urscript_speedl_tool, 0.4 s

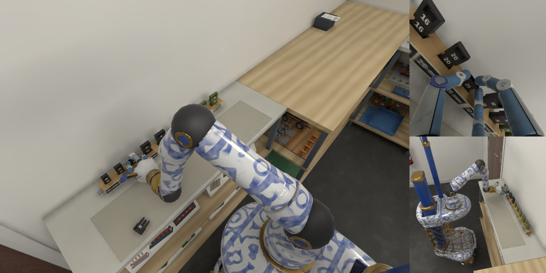R -299 727 495, -69 25 68, 51 -49 70, 21, tips 0 -24 148, 2 1 143, -23 16 148. Base. Camera 793, -2 77 64, 100 2 0

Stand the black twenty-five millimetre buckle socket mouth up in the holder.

speedl(in_tool([0.000, 0.000, 0.000, 0.00, 0.00, 0.00]), a=5)
rq_move(207)
set_thumb([0.000, -0.026, 0.001])
set_index([0.000, 0.000, 0.000])
set_middle([-0.019, 0.020, 0.004])
set_base([0.000, 0.000, 0.000])
